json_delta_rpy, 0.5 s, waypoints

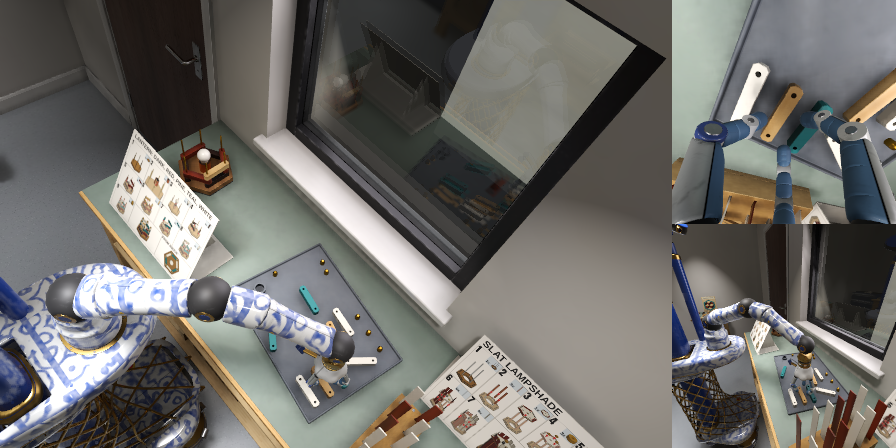R 445 -486 67, 1 0 -100, 99 -16 0, 44, tips 0 -30 147, 26 15 147, -26 15 146. Base. Camera 60 -632 1423, 47 30 -83, 71 -69 15

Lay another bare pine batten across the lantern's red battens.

{"arm": {"position": {"x": 0.0, "y": -2.4, "z": -9.3}, "rotation": {"roll": -0.5, "pitch": 0.0, "yaw": 0.0}, "thumb": {"thumb_x": 0.0, "thumb_y": -0.2, "thumb_z": -0.1}, "index": {"index_x": 0.0, "index_y": -0.1, "index_z": 0.1}, "middle": {"middle_x": 0.2, "middle_y": -0.2, "middle_z": -0.1}}, "base": {"forward": 0.0, "left": -0.1, "turn_left": 0.0}}
